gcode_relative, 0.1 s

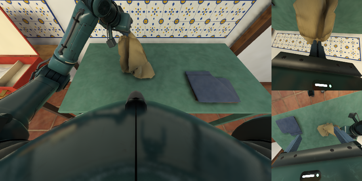R 401 -111 1332, 0 0 -100, 0 100 0, 110. L 558 49 1143, 65 -25 -72, 36 93 -1, 3. Base. Head 0 58. Camera 98 0 1367, 53 0 -85, 0 -100 0

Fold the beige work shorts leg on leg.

T2 G91 G1 X0.3 Y1.6 Z19.5 A-0.6 B-1.3 C-0.5 S0.0
